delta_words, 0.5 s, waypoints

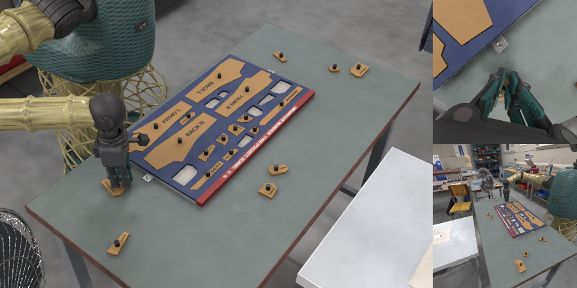R -252 978 853, 0 100 -1, -4 -1 -100, 11. Base. Camera 996, 0 71 71, 100 1 0

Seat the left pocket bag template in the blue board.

R left 1 up 10 away 1 tipaway 0 close 11 B500500500
